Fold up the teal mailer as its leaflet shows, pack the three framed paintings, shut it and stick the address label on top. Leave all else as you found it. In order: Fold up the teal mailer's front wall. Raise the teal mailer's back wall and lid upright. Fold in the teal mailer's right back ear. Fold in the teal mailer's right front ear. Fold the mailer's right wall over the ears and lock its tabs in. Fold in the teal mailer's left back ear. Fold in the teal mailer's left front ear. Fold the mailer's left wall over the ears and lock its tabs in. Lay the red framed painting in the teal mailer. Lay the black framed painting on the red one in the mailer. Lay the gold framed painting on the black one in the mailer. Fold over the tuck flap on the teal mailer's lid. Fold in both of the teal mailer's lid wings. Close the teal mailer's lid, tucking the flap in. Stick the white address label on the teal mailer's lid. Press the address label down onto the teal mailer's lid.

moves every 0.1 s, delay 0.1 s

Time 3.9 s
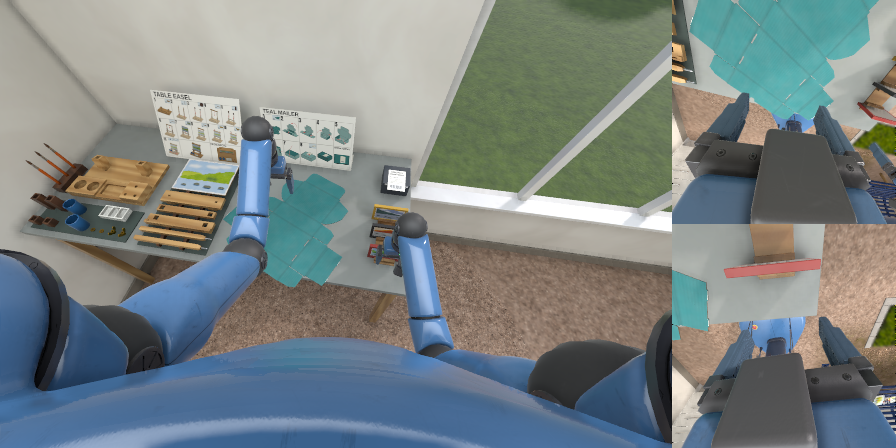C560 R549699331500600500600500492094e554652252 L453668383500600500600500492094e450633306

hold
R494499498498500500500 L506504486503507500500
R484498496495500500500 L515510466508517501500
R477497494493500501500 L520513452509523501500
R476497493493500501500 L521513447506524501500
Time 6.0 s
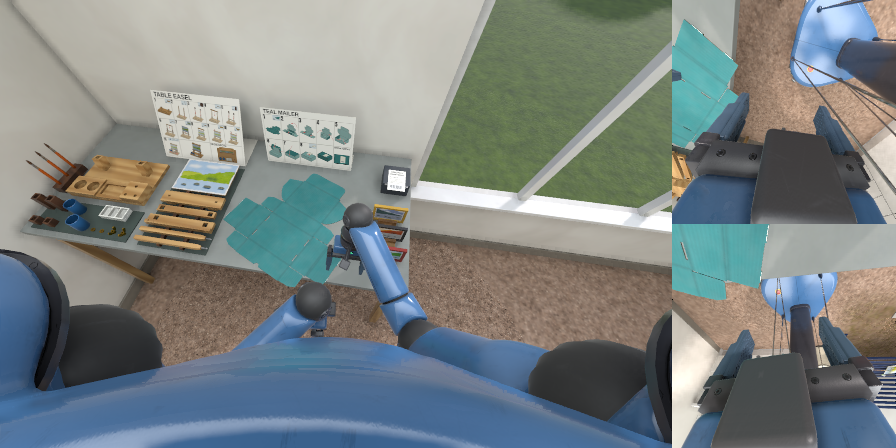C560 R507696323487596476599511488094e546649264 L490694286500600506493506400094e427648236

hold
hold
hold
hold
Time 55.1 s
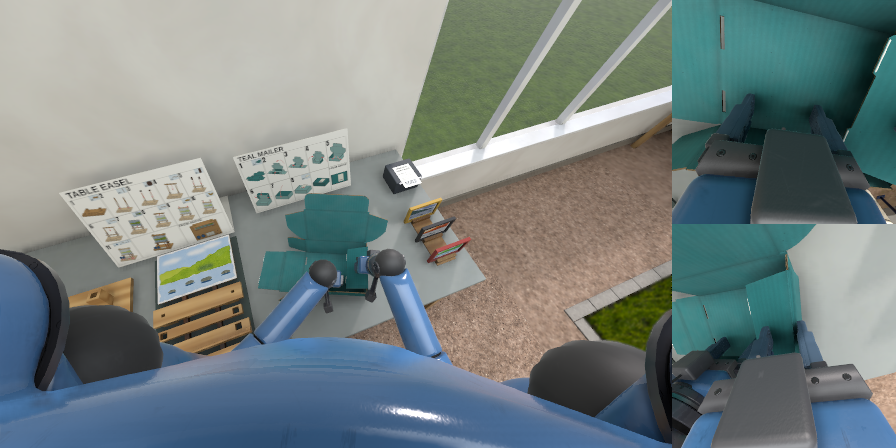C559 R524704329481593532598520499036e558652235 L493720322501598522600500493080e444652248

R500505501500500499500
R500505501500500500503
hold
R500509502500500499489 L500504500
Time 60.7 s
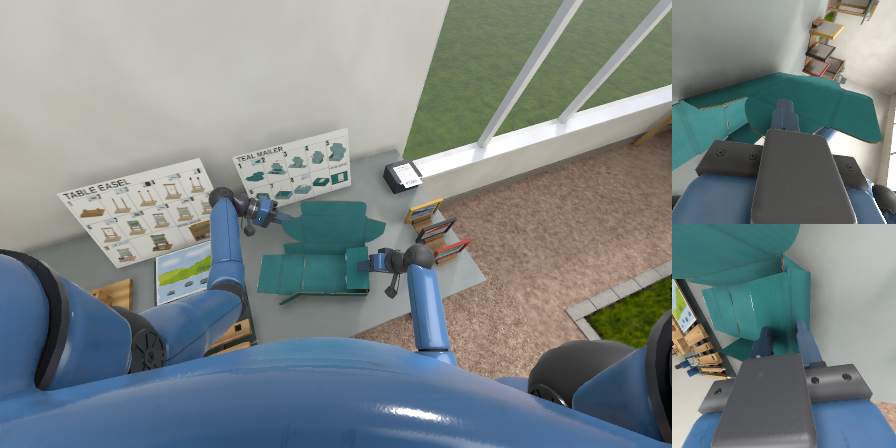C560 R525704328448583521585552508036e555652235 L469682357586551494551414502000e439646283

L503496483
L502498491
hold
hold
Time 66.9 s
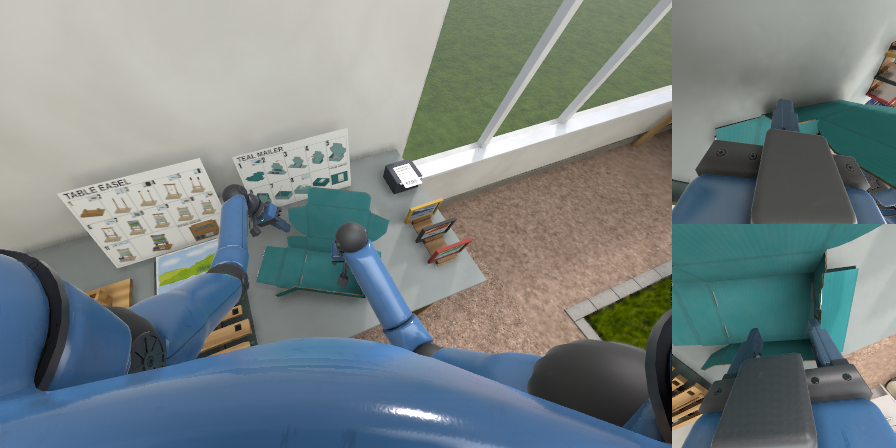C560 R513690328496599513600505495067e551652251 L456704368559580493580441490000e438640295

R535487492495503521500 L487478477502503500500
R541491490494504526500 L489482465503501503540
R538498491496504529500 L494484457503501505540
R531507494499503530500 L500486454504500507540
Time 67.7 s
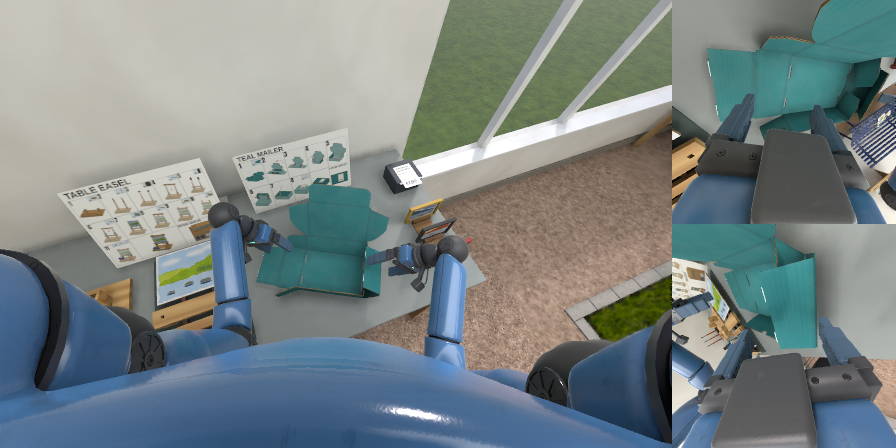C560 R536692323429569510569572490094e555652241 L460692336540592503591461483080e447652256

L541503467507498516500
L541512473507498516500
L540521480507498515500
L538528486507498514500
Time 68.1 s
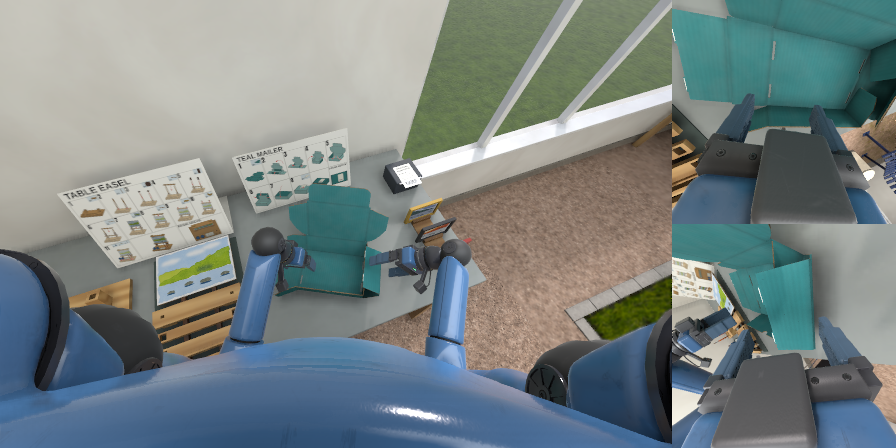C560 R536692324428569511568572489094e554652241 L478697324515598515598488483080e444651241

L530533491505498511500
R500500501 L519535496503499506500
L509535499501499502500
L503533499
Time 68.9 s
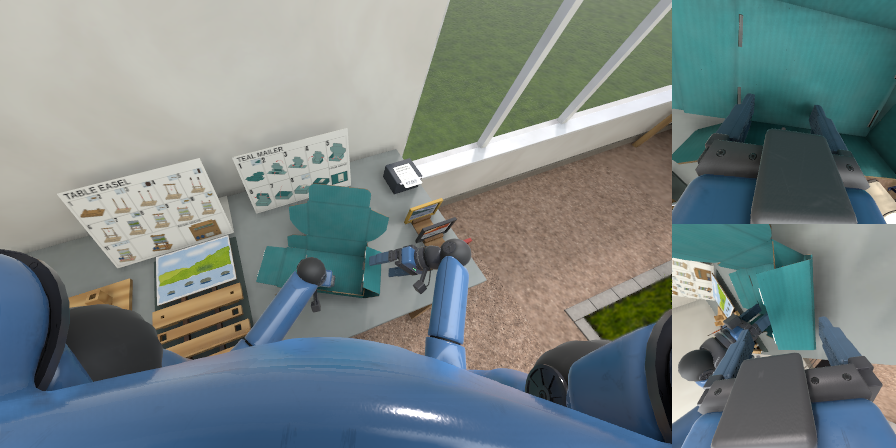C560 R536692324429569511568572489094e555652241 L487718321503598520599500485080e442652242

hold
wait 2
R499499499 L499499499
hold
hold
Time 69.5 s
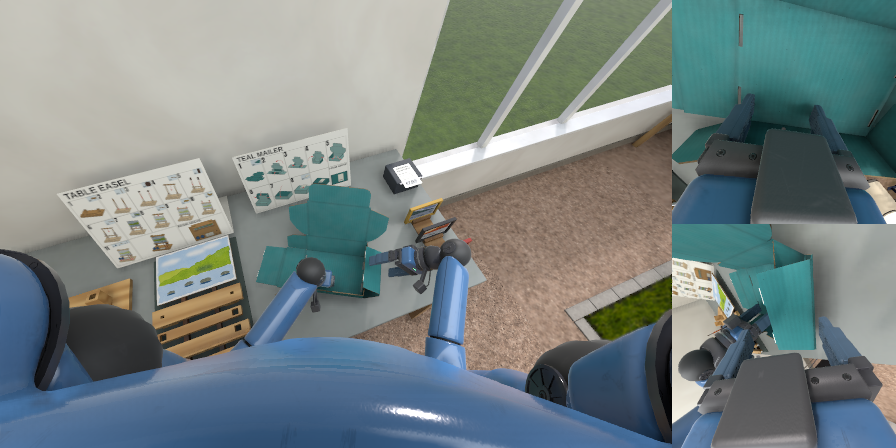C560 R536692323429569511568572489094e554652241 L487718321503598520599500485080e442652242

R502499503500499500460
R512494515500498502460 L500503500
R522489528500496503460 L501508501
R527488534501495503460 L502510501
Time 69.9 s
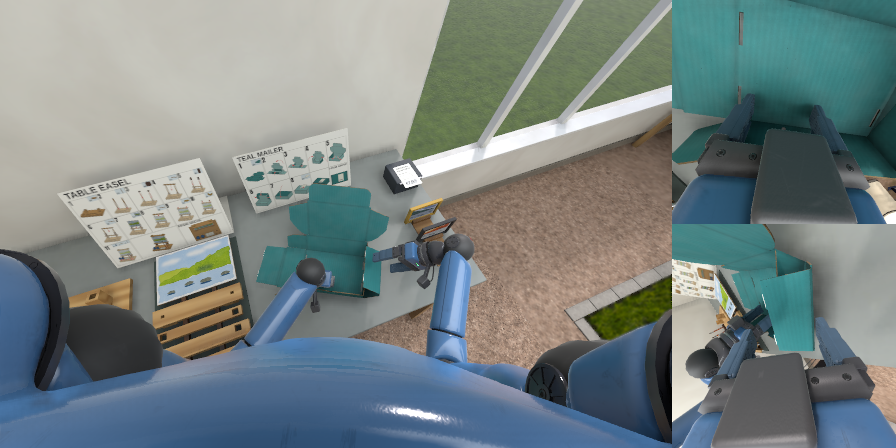C560 R540690328427568509567574491078e556652245 L487719321504598520599500485080e442652242

R526488535501496503460 L502509501
R522488537500497503460 L502507500500498500500
R516489540500497503460 L502507499500497500500
R508490544500498503472 L502507498500496500500
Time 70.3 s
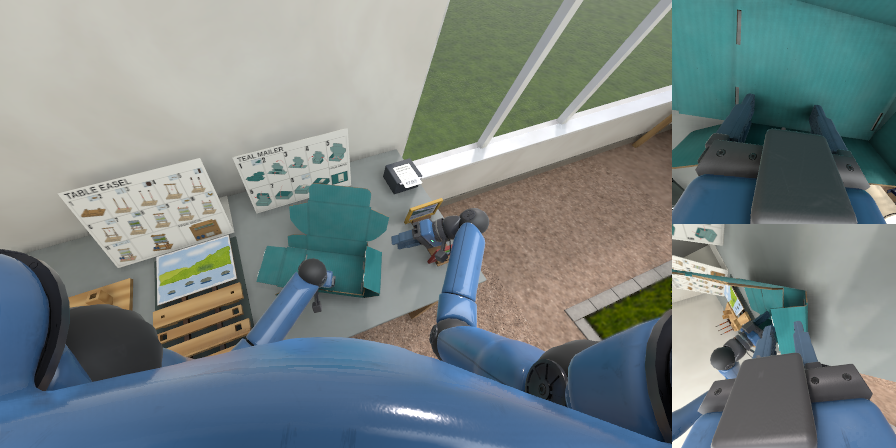C559 R551685346423563505563577496014e566647270 L487720322502598521599500487080e442652244

R501492546500499503500 L502507498500495500500
R496493545500500503500 L502507498500495500500
R491494541500500503500 L502507498500495500500
R484496530500500504500 L502507498
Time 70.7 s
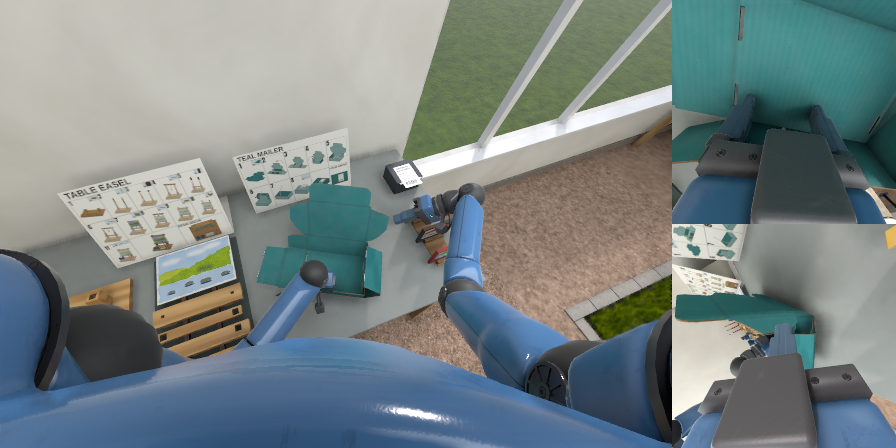C560 R550681365419559503559581497000e571638288 L488720321501598521600500493080e442652243

R476497519499501504500
R467499510497501504500
R463500502497501504500
R472500491498501503500
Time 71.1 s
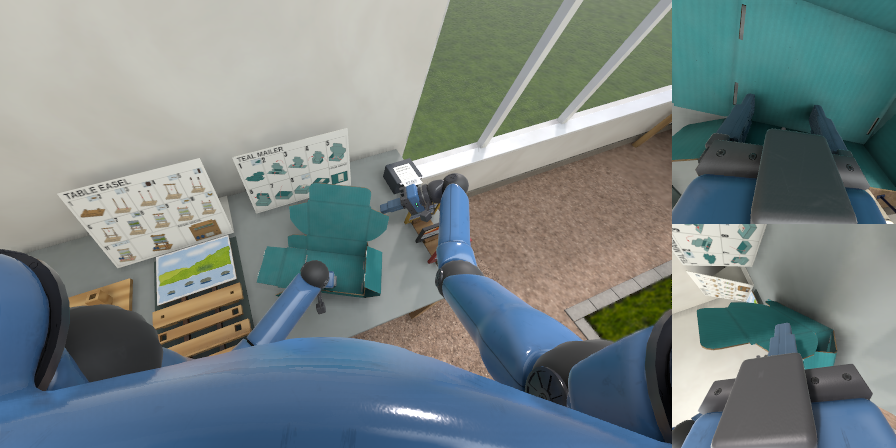C560 R536680370416554502554584494000e567636293 L488720321501598522600500494080e442652243

R484500482499500502500
R492500472
R496500465
R498500466
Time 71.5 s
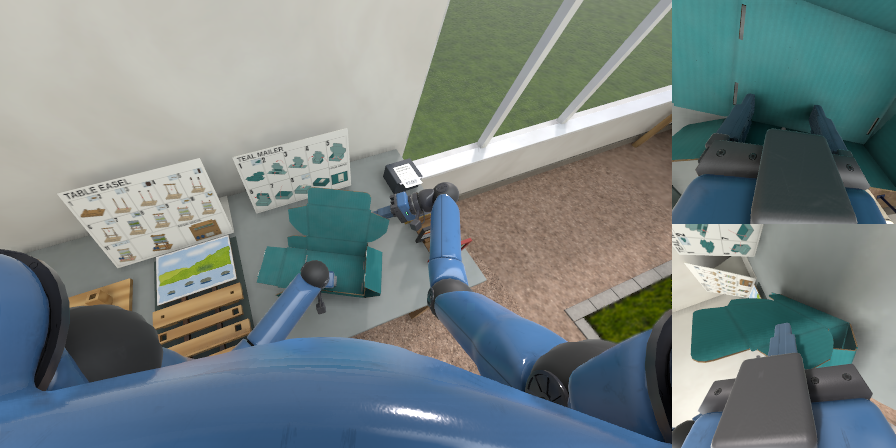C560 R531680361415553501553585493000e564642284 L488720321501598521600500494080e442652243

R498500472
R498501479
R499501485
R500500497
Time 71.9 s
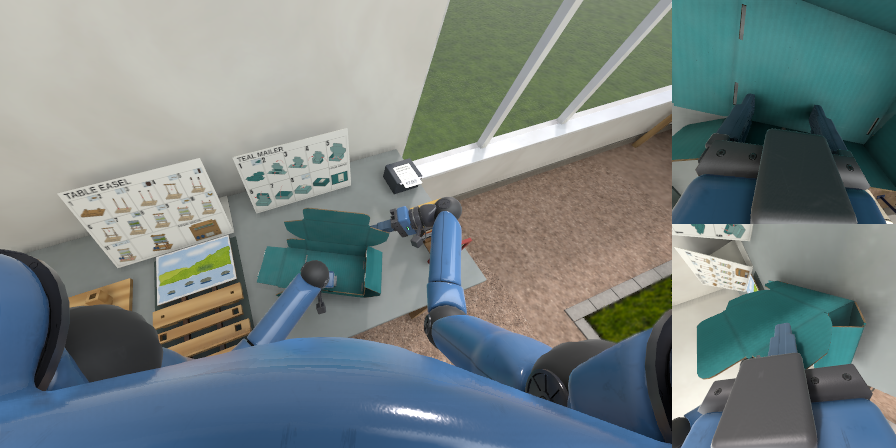C560 R530680349415553502553585493000e562647271 L488720321501598522600500494080e442652243

R501500507
R501500513
R501501515
R501500516
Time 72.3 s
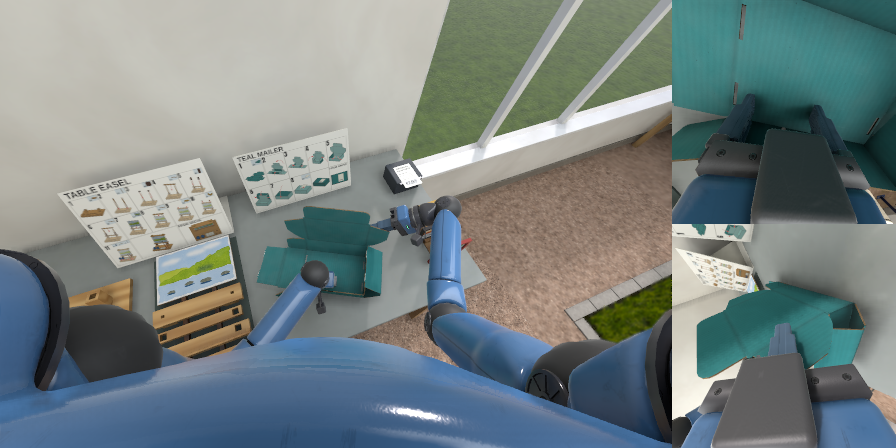C560 R530680353415552501552585493000e562646274 L488720321501598522600500494080e442652243

R505500514
R526502508502500497500
R546504502503500493500
R547504497503500493500
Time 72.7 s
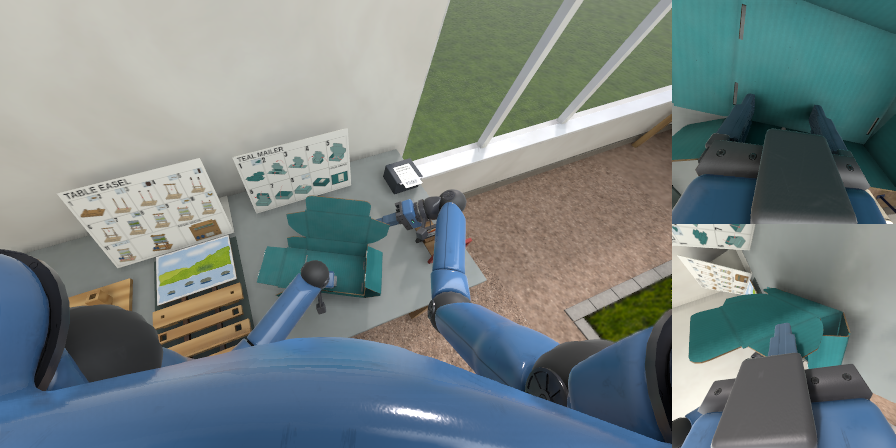C560 R541681356418557503556582495000e566644278 L488720320501598522600500494080e442652243

R537504492502500494500
R521507481501500495500
R508510470500500497540
R498512462500500498540
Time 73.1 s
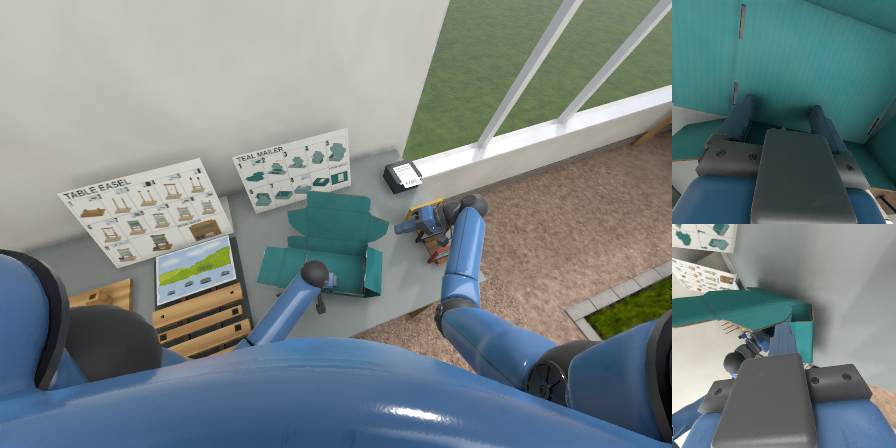C560 R551683350422562504562579496000e568645275 L488720320501598521600500494080e442652243

R492513459500500498540
R484516465500499499540
R477518473500499500540 L500507498499499500500
R474517479500500500540
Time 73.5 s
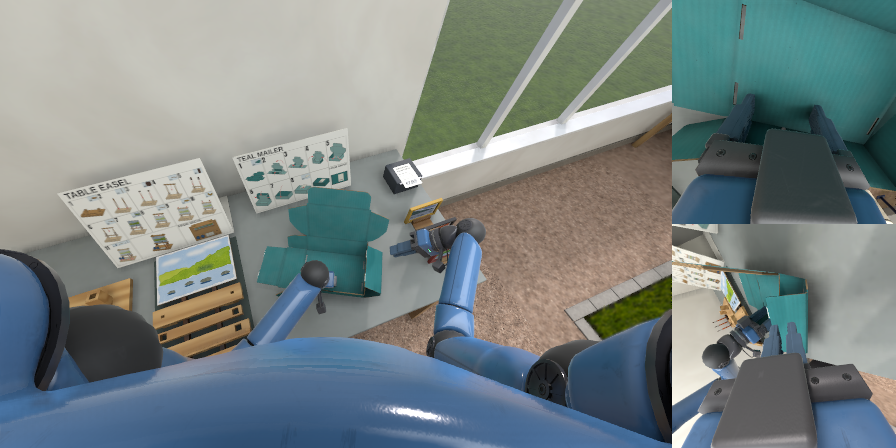C560 R544691332423564504564577497026e560651256 L488720321501598522600500494080e442652244

R477515483499500500540
R487509491499500500540
R496503498500500500539
hold
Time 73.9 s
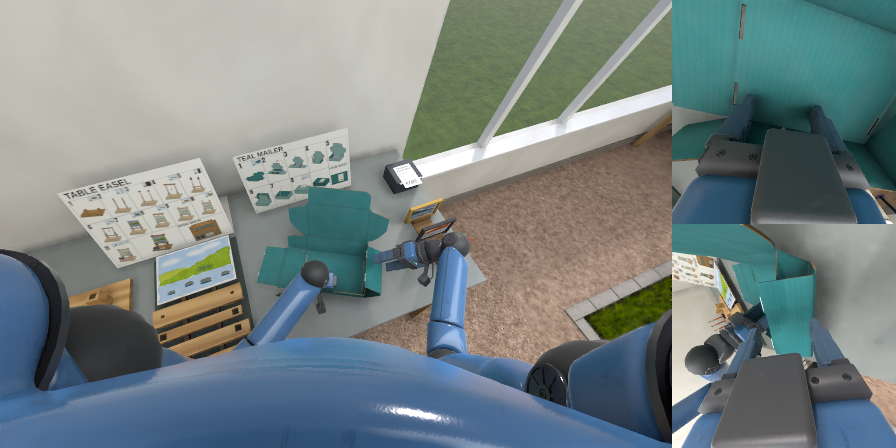C560 R537695328423564504564577497083e558652250 L488720321501598521600500494080e442652243

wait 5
R501500501
hold
hold
hold
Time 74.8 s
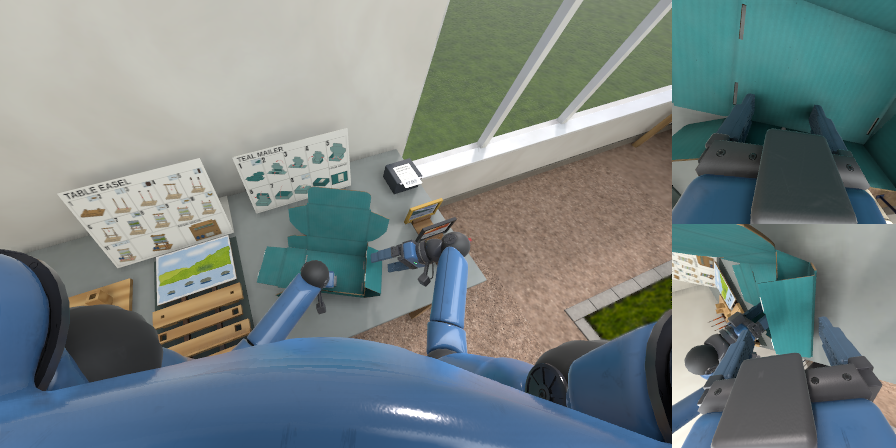C560 R537695328423564504564577497093e558652250 L488720321501598521600500494080e442652243

L500481500499503500500
L497456502499507500470
L490452506500512498500
L480463508498517497500
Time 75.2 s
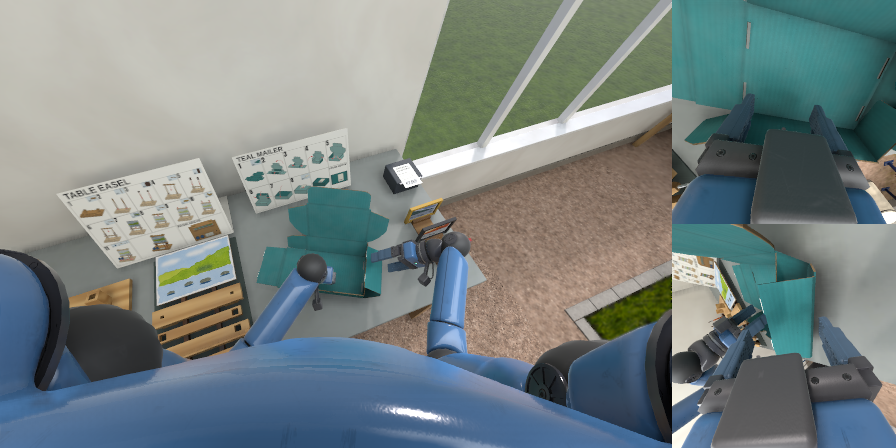C560 R537695327423564504564577497093e557652249 L486706321505598520599499483080e441651241

L468471511497523496500
L459476514497529494500
L455480518497533493475
L455482523497535492500
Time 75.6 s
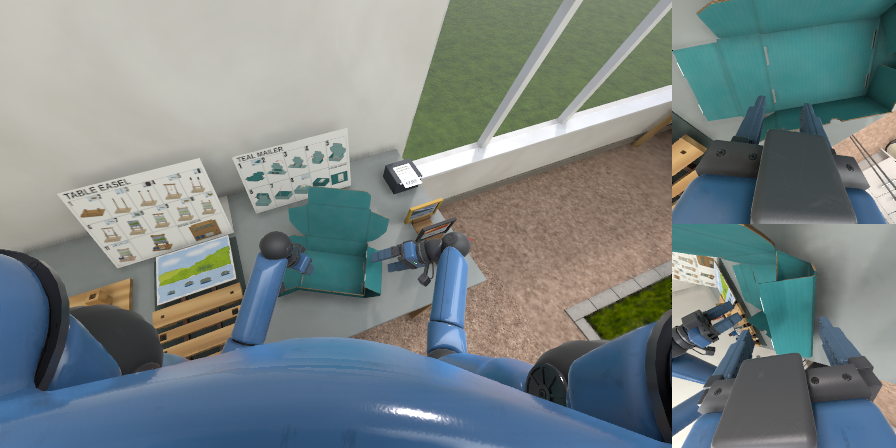C560 R537695328423564504564577497093e557652250 L472696327518598512586490450044e445652241

L463488532498536490500
L472494540500536489500
L477499545501536488500
L480501547501535487500
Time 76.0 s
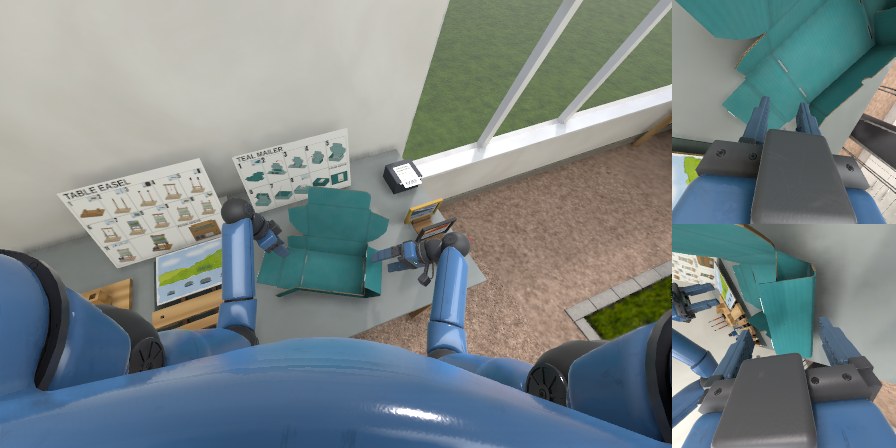C560 R537695328423564504564577497093e557652250 L457692342536593495545478413040e446651262

L483503543501532488500
L486504536501528490500
L493508526500522492500
L502516513498513495500
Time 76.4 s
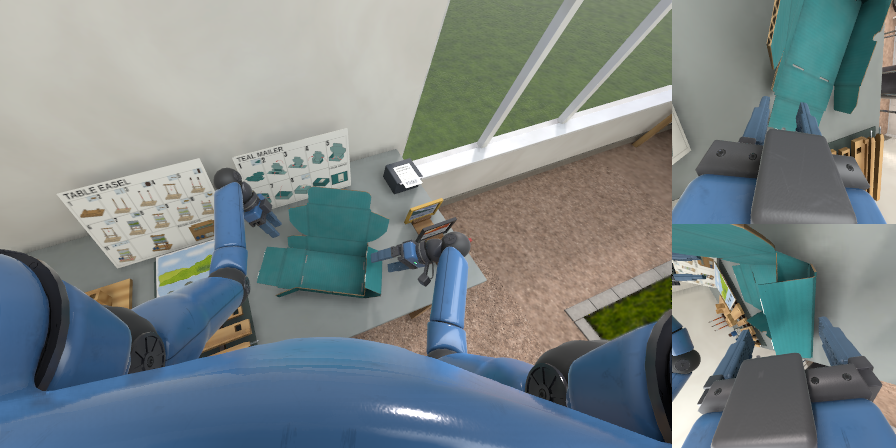C560 R537695327423564504564577497093e558652249 L451693359546585476496475403040e440642292

L511527501497506498500
L520539491497502500500
L524543486498500501500
L522538486499500501500
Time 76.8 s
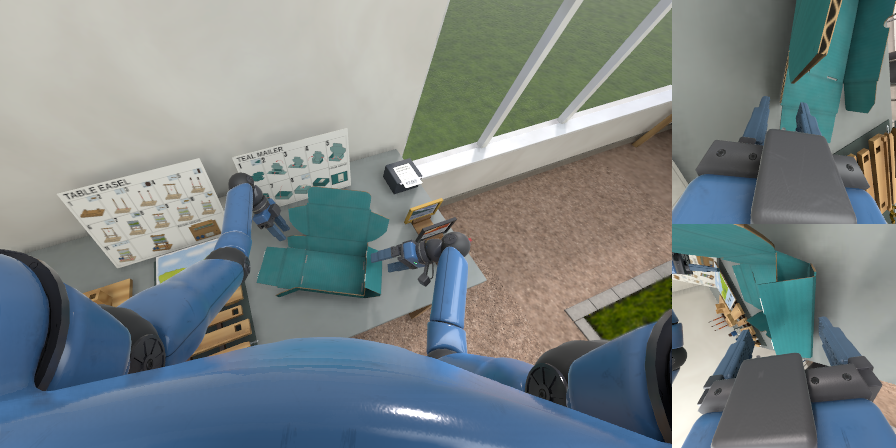C560 R537695327423564504564577497093e557652250 L458709358546582467487470406040e441636302

L515527489
L507512495
L501503499
hold
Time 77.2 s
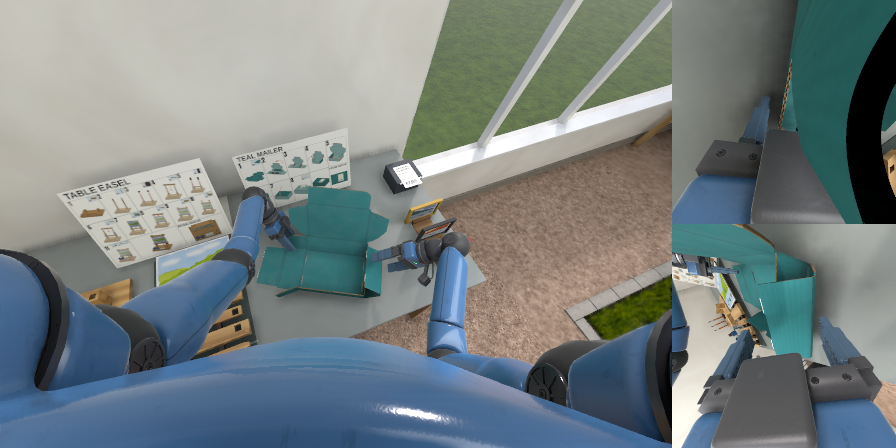C560 R537695327423564504564577497093e557652250 L462717355546582467486469406040e442636302

hold
L500499500500500500468
R500500500
L500500499
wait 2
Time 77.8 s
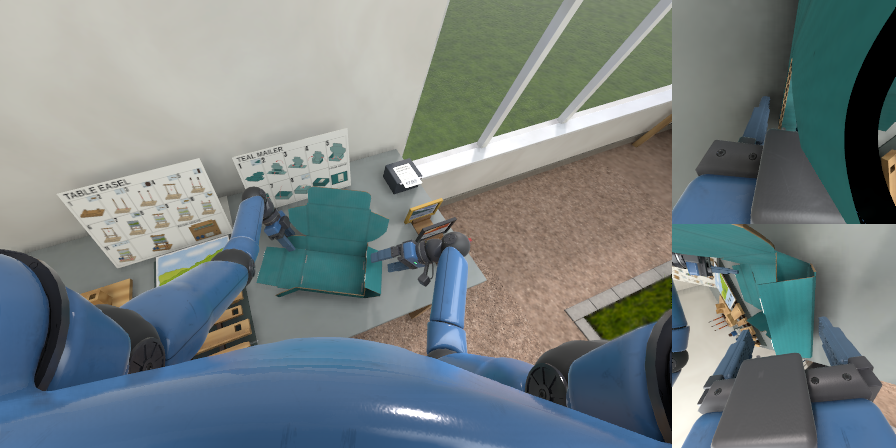C560 R537695328423564504564577497093e557652250 L462717355546582467486469406040e442637301

hold
hold
hold
hold
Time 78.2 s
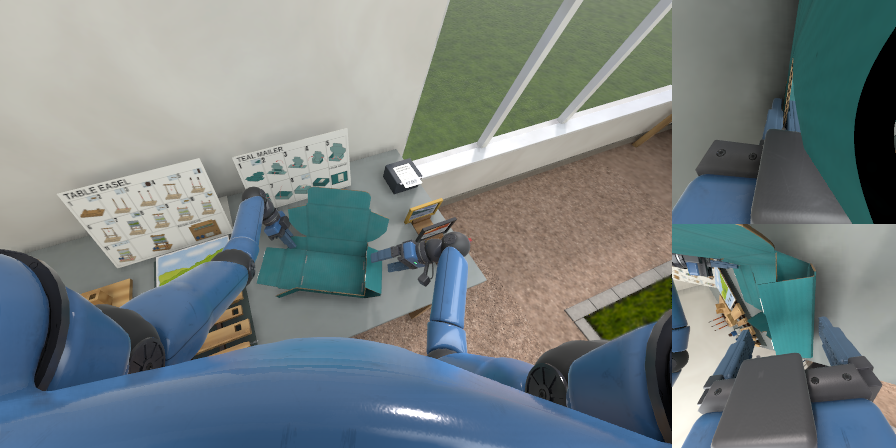C560 R537695328423564504564577497093e557652250 L462717355546582467487469406008e443637301

L500499500500500500497
hold
L500500500
hold
hold
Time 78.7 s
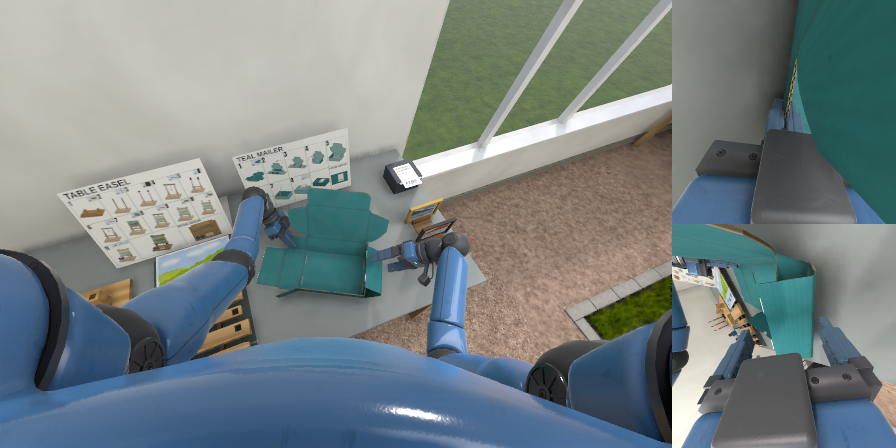C560 R537695328423564504564577497093e557652250 L462717355546582467486469406007e443637302

L500500500503500500500
L500501499509500499500
L500503497514500498500
L500504495516500498500
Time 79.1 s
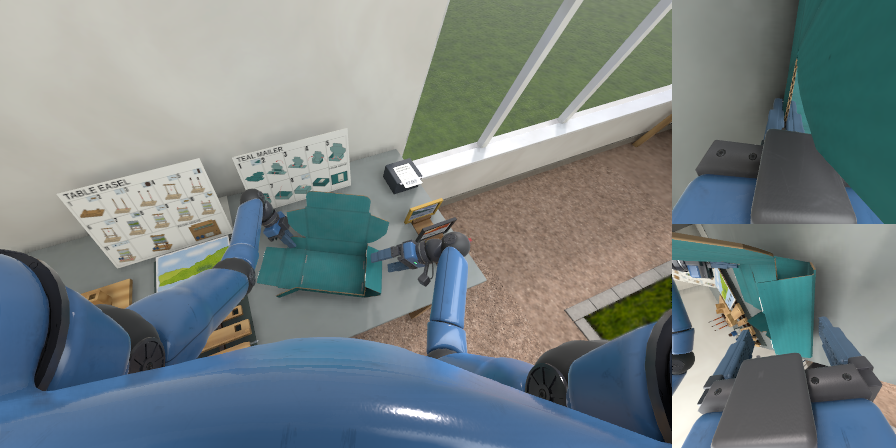C560 R537695327423564504564577497093e557652249 L462717355548585477486481403007e443642293

L500504495515500499500
L500505496513500499500
L501507497510500499500
L501510498
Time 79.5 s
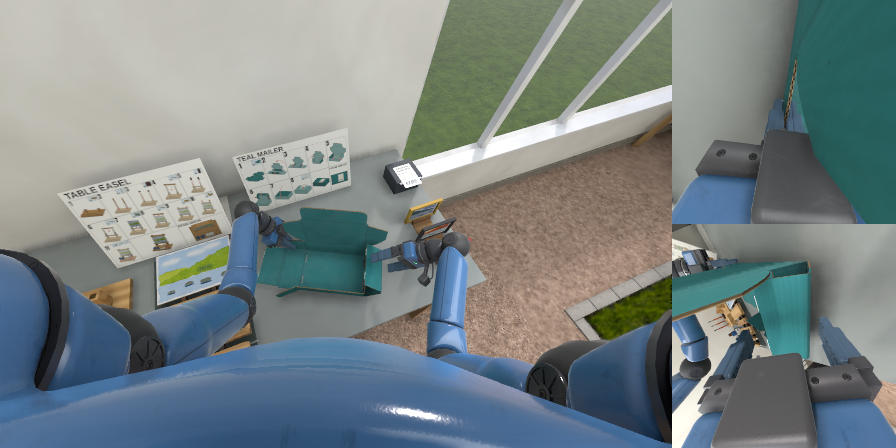C560 R537695328423564504564577497093e557652250 L462717355550586494486501401007e443647281

L501512498
hold
hold
hold
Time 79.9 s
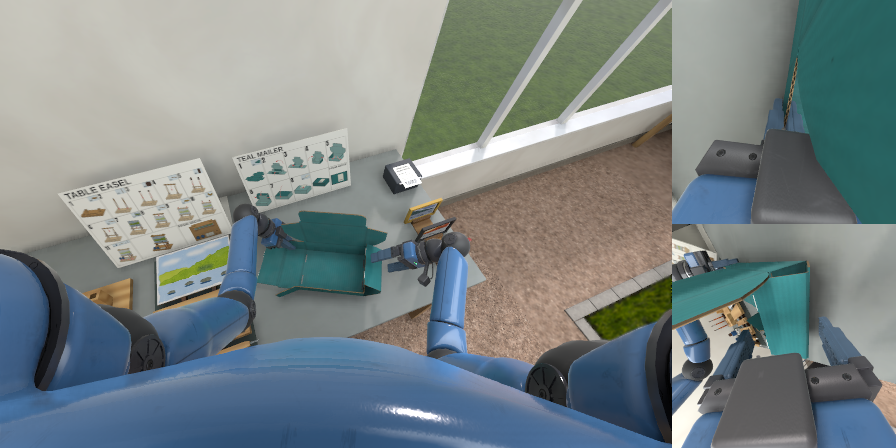C559 R537695328423564504564577497093e557652251 L461718355550586495486503401007e443647282

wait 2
L502506498499500500505
L502504498
hold
L501503497
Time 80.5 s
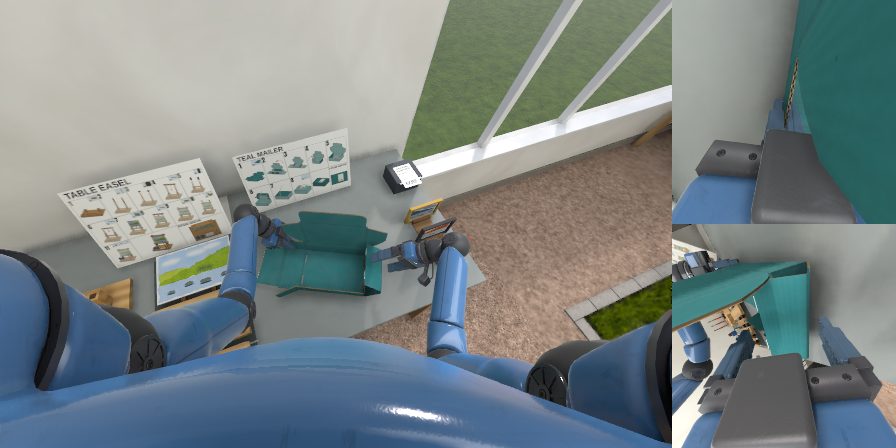C560 R537695328423564504564577497093e557652250 L462718354550586495486502401010e443647281

L500502498
L500504498
hold
hold
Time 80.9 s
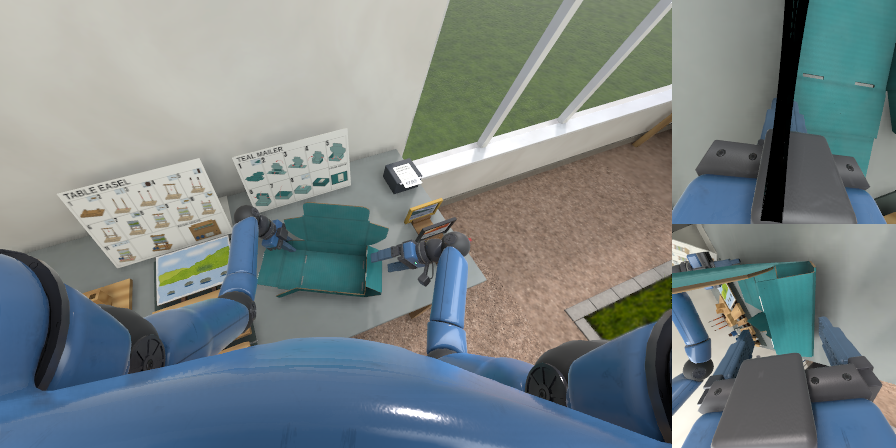C560 R537695328423564504564577497093e557652250 L462719354550586495486502401012e443647281

hold
R499505496500504500500 L500504499502500500500
R497510492500506500500 L500504498503500500500
R490514494500505504500 L500504498504500500500
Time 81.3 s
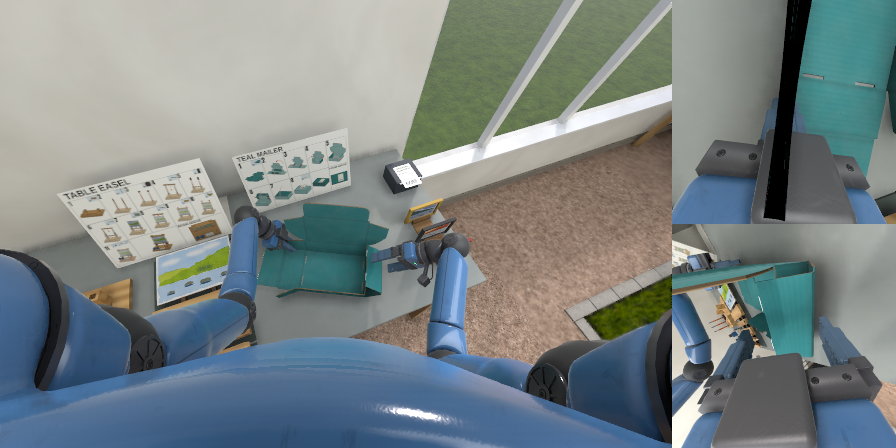C560 R537696327423564505564577495093e557652248 L462719353550586496486503401012e443647279

R484514499501502508500 L500505498504500500500
R483504502501501510500
R485492503501500511500
R486489502501500512500
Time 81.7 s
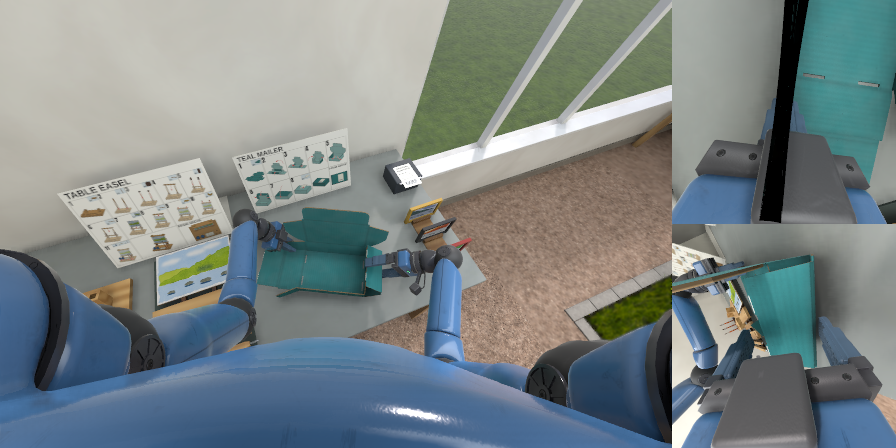C560 R531700326417556510555583493094e556652246 L462719354551586500487508401012e443648277

R487491502501500512500
R488494502501500511500
R490496502501500510472
R494498501501500506500
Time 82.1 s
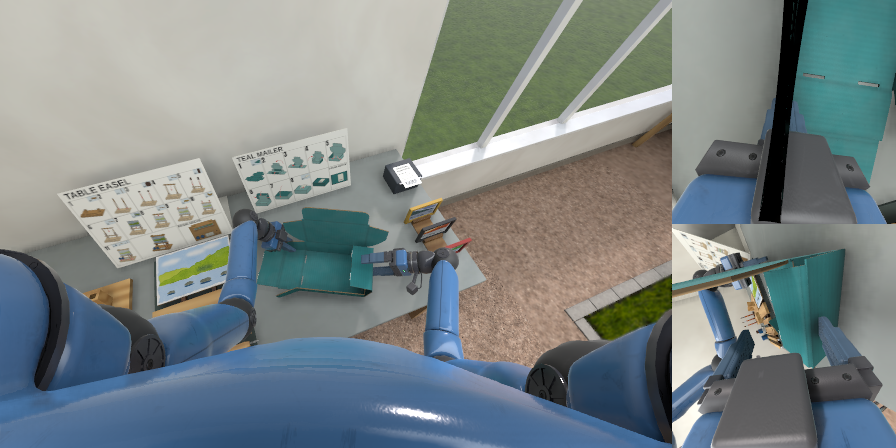C560 R525696327408538510538592495094e556652247 L462719354551586500487508401012e443648277

hold
hold
hold
hold
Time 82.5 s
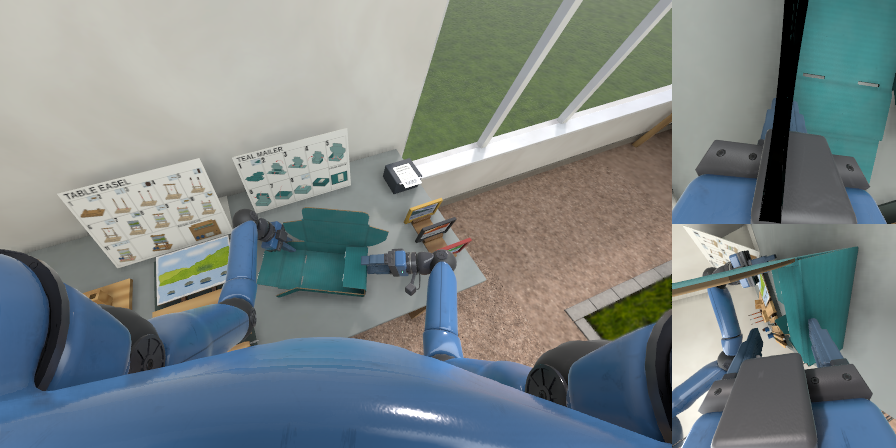C560 R525696327407535511535594496066e556652247 L462719354551586500487508401012e443648277

R499501501500500498484
R498506501499500490500
R498511500497500481493
R498513500497500477500
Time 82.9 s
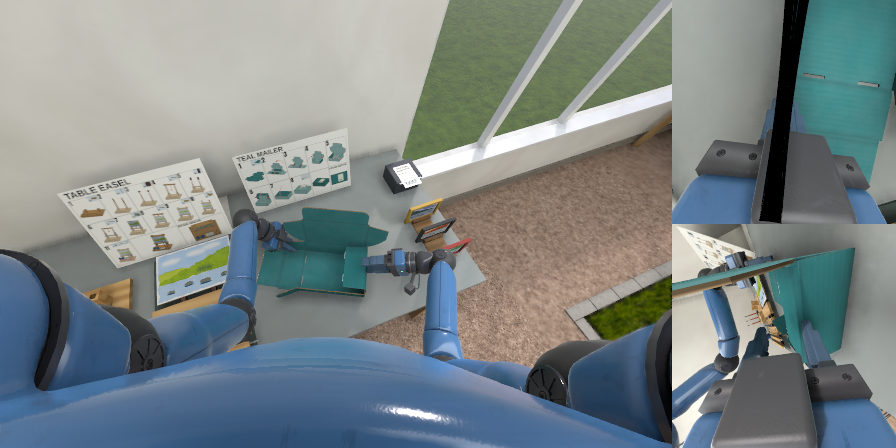C560 R524696327410541510541591496048e556652247 L462719354551586500487508401012e443648277

R497511500498500476500
R497508501499500476500
R497507501500501476500
R497507501503502477500
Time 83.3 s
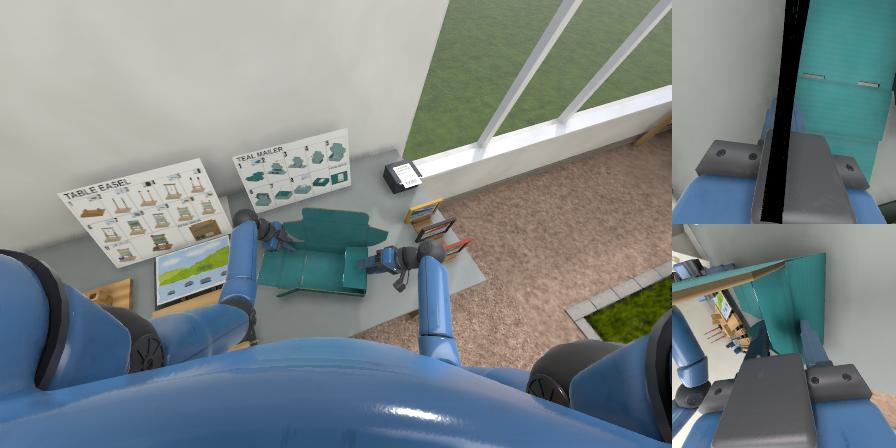C560 R524701327430571508571570492045e555652243 L462719354551586500487508401012e443648277

R498507501506502478495
R498509502508502478500
R499510503509503478500
R500513505511504480500
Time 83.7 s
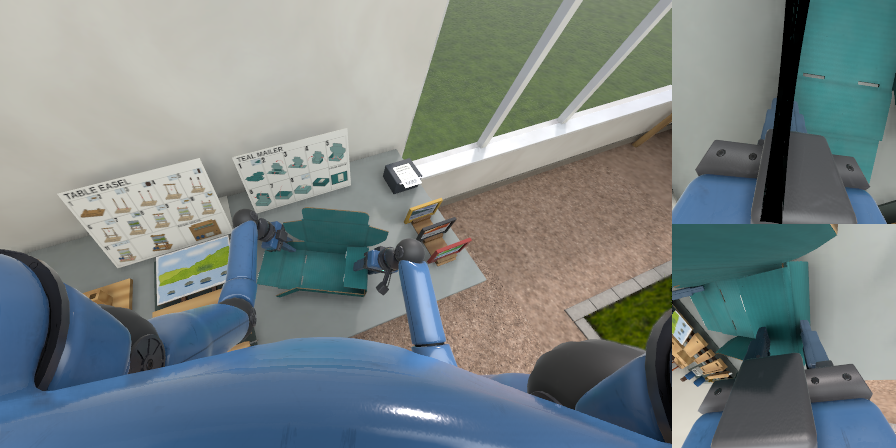C560 R523705327464591518592538494040e556652237 L462719354551586500487508401012e443648277

R501515508512504481490
R503517510513505482500
R504519513514505483500
R507522513513505485500
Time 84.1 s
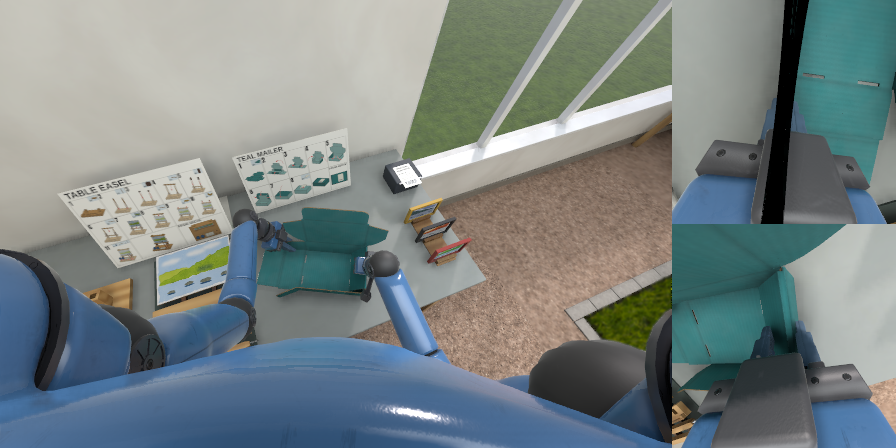C559 R524709330490593535599514492034e558652235 L462719354551586501487508401012e443648278

R510524511511505488490
R512521506505503492500
R512518504501502496490
R510515503499502497490
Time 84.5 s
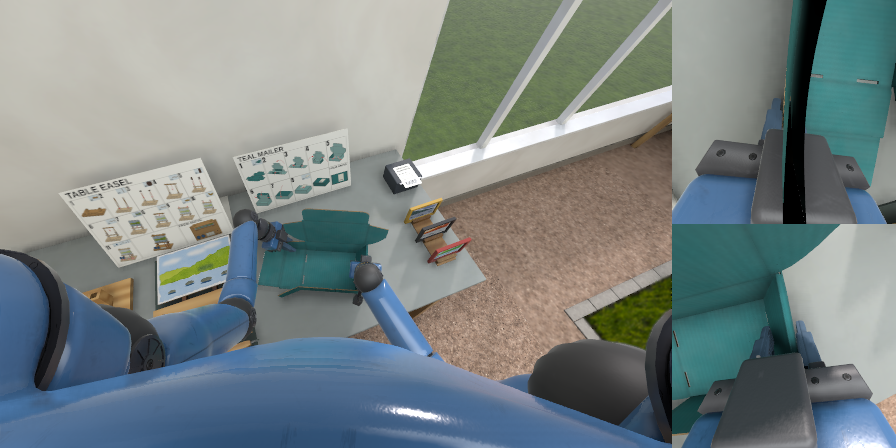C559 R526713334505586550599501489032e560652235 L462719355551586501487509401011e444648278

R509514502498502497490
R508513502498502496490
R508512502499502496490
R507511502499501496490
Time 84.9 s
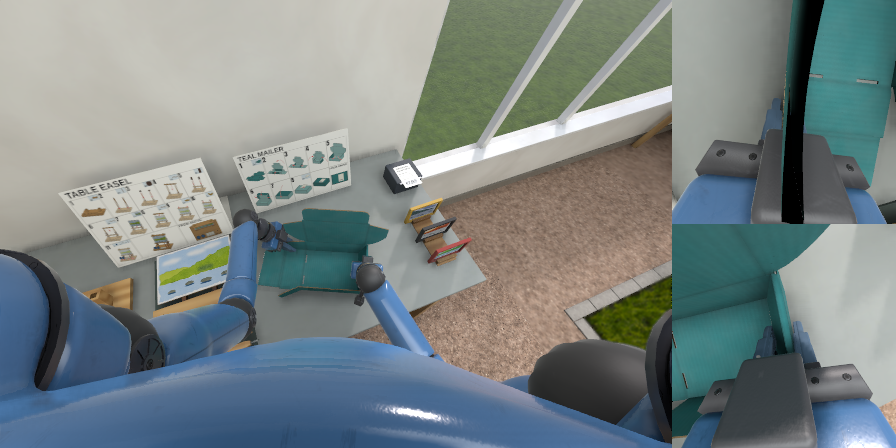C559 R526714334504586550599502488026e560652235 L462719354551586501487509401011e444648278

R507511502498502496490
R507510502498502496490
R506510502499502496490
R505509502499502497490
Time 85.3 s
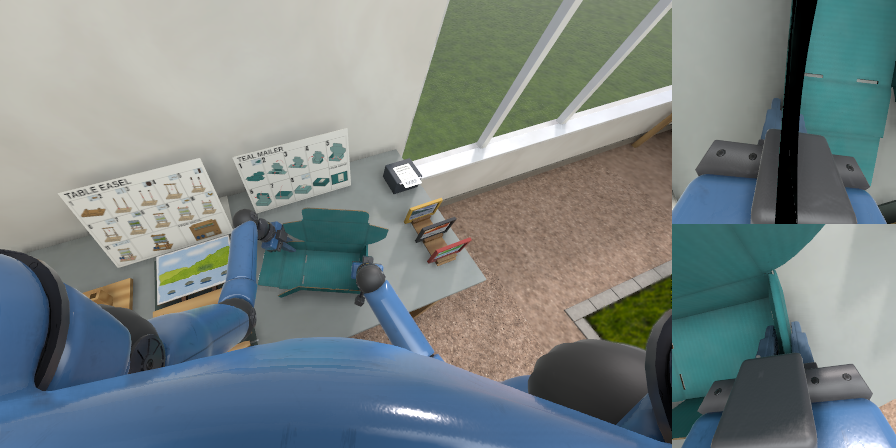C559 R527714334504586550599501489022e560652235 L462719354551586501487508401012e444648278

R505509502499502497490
R505509502499502496490 L501505500
hold
hold
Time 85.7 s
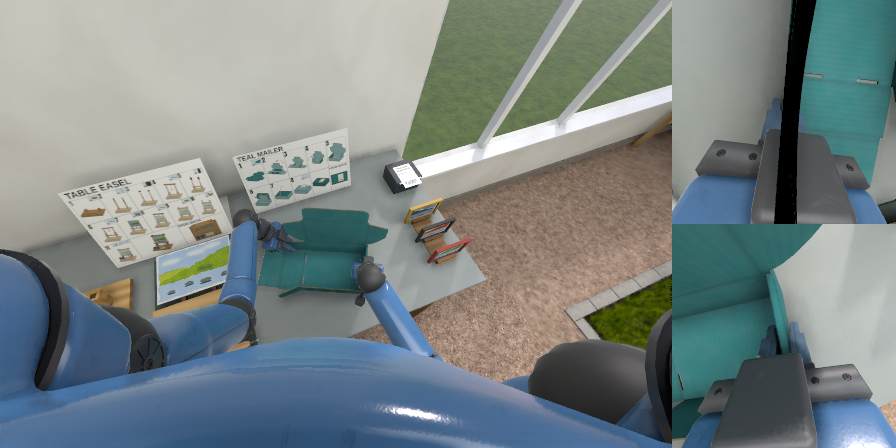C559 R527714334505586550599501489018e560652234 L462719354551586500487508401012e444648278

hold
hold
hold
hold
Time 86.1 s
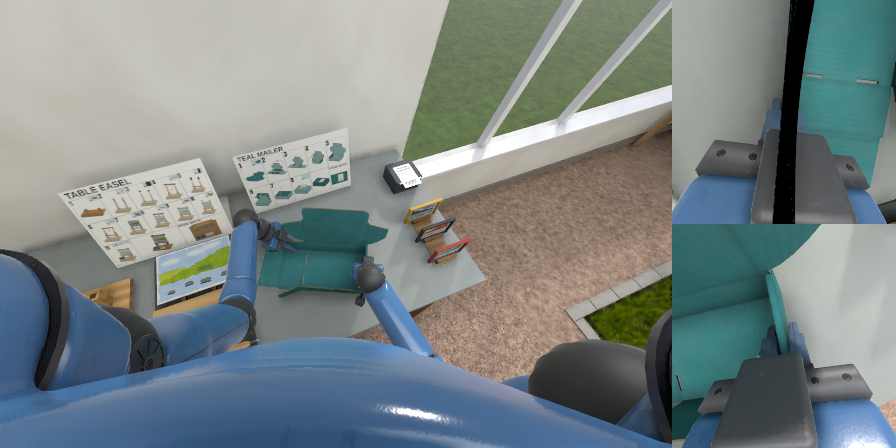C559 R527715334505586550599501489016e559652235 L462719354551586500487508401012e444648278

hold
R502508502499502498490
hold
hold
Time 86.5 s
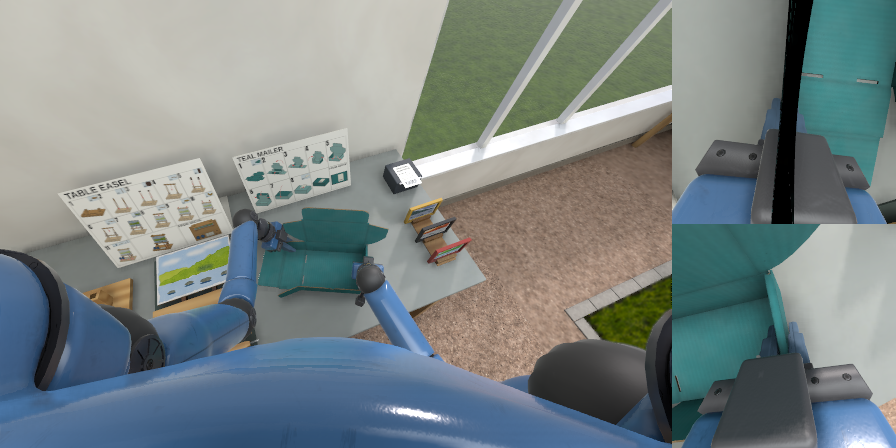C559 R527715334506586550599500488016e559652235 L462719354550586500487508401012e444648278

R502507502
hold
hold
hold
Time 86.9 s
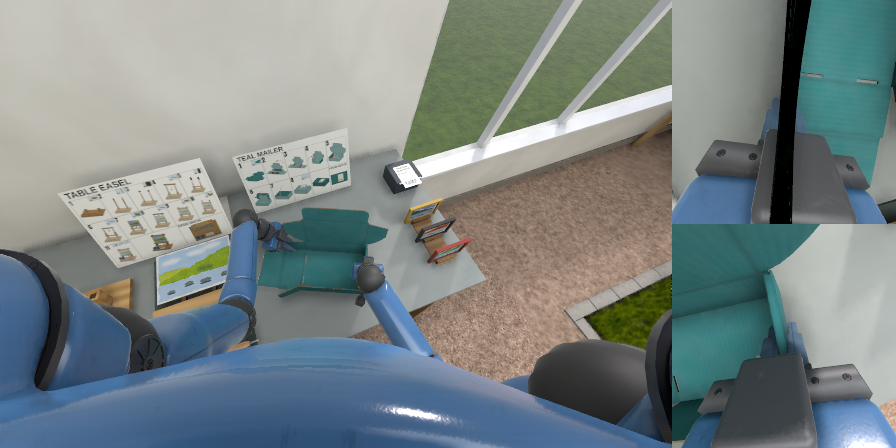C559 R527715334506586550599500489013e559652234 L462719354550586500487508401012e443648278

hold
hold
R501502501499500499500
R501497500499499499500
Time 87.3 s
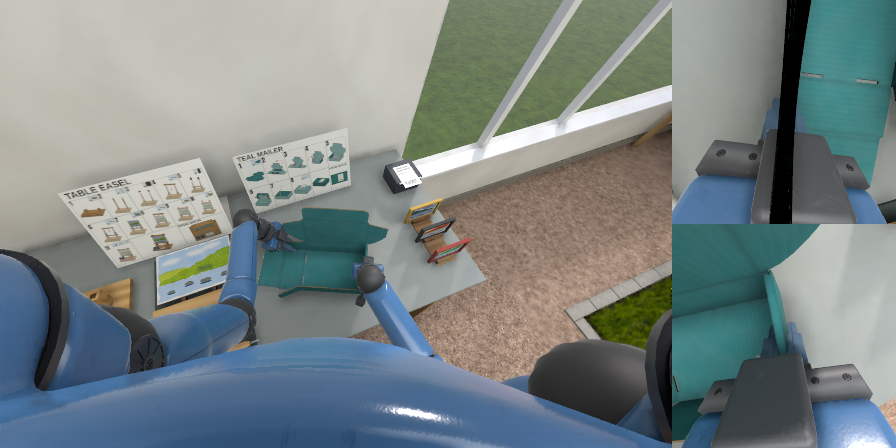C559 R527715334506586550599500489013e559652234 L462719354550586500487508401012e443648278

R501496500499499499500
hold
hold
hold
